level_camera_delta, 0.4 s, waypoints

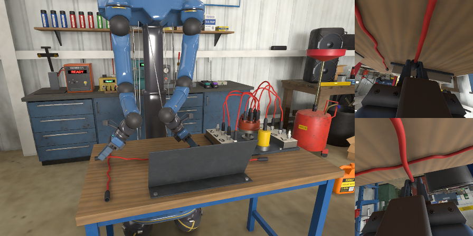R -350 465 907, -67 71 -20, 26 -3 -97, 18. L 84 466 1022, 62 78 14, -25 3 97, 18. Base. Camera 515, 0 30 96, 100 0 0

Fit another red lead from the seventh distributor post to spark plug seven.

R546351492453511475482 L529354487449489499482 B500500500
